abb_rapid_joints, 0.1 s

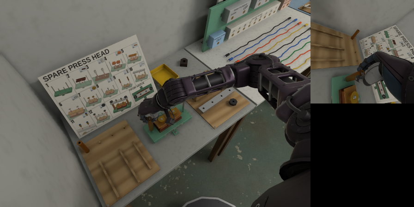R joints 25 62 -44 116 40 -57 31, 458 -238 123, 0 -4 -100, 96 28 -1, 12, tips 12 26 104, 20 48 105, 5 52 105, -8 36 47, -18 35 43. Torso joints 759. Base. Camera 245 63 741, 30 -50 -81, -90 -44 -6
MoveAbsJ [25.3,61.8,-43.6,115.6,40.3,-57.2,31.5], vmax, fine, tool0;
g_MoveTo 11.7;
Set_thumb [11.9,25.6,104.5];
Set_index [19.7,48.0,105.3];
Set_middle [5.1,51.7,105.2];
Set_ring [-8.4,36.2,47.1];
Set_little [-18.2,35.1,42.6];
Set_torso [759.1];
Set_base [0.0,0.0,0.0];

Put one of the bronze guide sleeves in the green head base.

MoveAbsJ [23.1,60.2,-44.4,113.0,37.4,-54.2,31.4], vmax, fine, tool0;
g_MoveTo 0.0;
Set_thumb [12.4,35.6,101.6];
Set_index [19.0,43.5,103.5];
Set_middle [4.9,45.7,102.9];
Set_ring [-8.6,36.0,47.2];
Set_little [-17.9,35.1,42.6];
Set_base [-0.1,0.1,0.0];
